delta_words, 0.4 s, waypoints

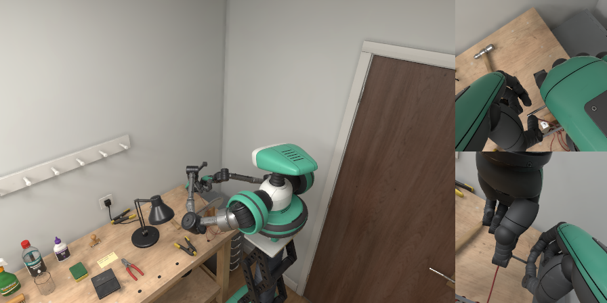R -112 1161 1414, -24 97 0, -70 -17 70, 0, tips 18 38 106, 20 51 108, 7 45 63, -10 43 56, -22 42 51. L -137 1162 1382, 44 88 -16, 61 -43 -67, 7, tips 17 -32 106, 18 -63 108, 6 -44 74, -10 -40 66, -21 -39 60. Base. Camera 1406, 2 52 85, 100 -3 0

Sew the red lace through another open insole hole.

R right 0t501516490i503485489m500500500r500500500l501499501 L right 0 close 7t500495500i501508500m500500500r500500500l500500500 B500500500
